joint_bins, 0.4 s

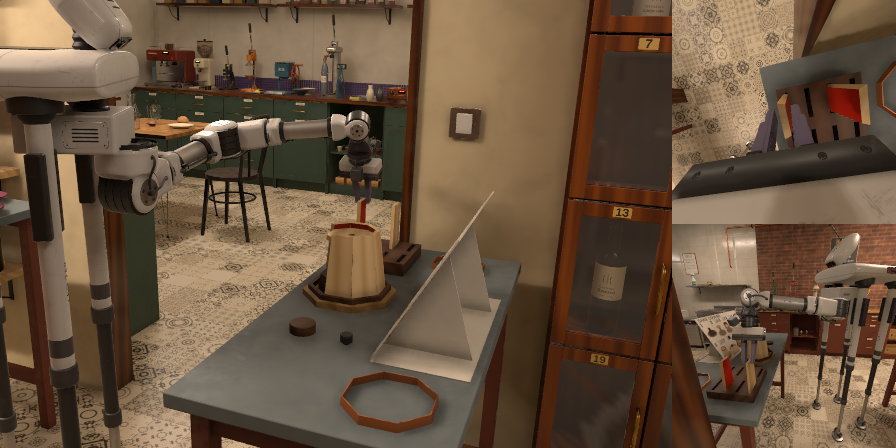R joints -64 101 86 75 98 92 -74, 814 326 160, 14 28 -95, 90 -44 0, 21. Torso joints 595. Base. Camera 562 -1429 587, 10 96 -27, 100 -9 3

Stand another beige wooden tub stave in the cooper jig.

128 129 127 127 127 129 128 0 128 128 128 128
